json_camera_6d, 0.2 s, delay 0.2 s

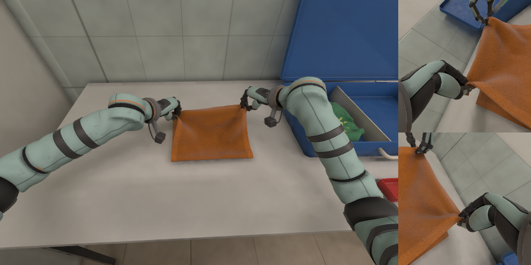R 154 -82 576, -15 39 91, -53 -81 26, 0, tips 11 36 103, 16 49 106, 4 41 102. L -77 -51 568, 10 35 93, -56 79 -24, 0, tips 12 -39 102, 16 -47 105, 3 -48 104. Base. Head -3 36. Camera 508, 1 -66 -75
{"right": {"position": [0.154, -0.082, 0.576], "rotation": [-0.835, 0.443, -0.326, -0.530, -0.806, 0.264], "gripper": 0.000, "thumb": [0.011, 0.036, 0.103], "index": [0.016, 0.049, 0.106], "middle": [0.004, 0.041, 0.102]}, "left": {"position": [-0.077, -0.051, 0.568], "rotation": [0.823, 0.496, -0.278, -0.560, 0.793, -0.242], "gripper": 0.000, "thumb": [0.012, -0.039, 0.102], "index": [0.016, -0.047, 0.105], "middle": [0.003, -0.048, 0.104]}, "base": [0.000, 0.000, 0.000], "head": [-0.052, 0.627]}

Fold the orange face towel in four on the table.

{"right": {"position": [0.152, -0.089, 0.607], "rotation": [-0.842, 0.446, -0.303, -0.524, -0.809, 0.265], "gripper": 0.000, "thumb": [0.016, 0.056, 0.093], "index": [0.016, 0.031, 0.098], "middle": [0.003, 0.040, 0.102]}, "left": {"position": [-0.080, -0.057, 0.595], "rotation": [0.825, 0.510, -0.242, -0.559, 0.799, -0.223], "gripper": 0.000, "thumb": [0.016, -0.056, 0.093], "index": [0.017, -0.033, 0.098], "middle": [0.004, -0.043, 0.101]}, "base": [0.000, 0.000, 0.000], "head": [-0.051, 0.628]}
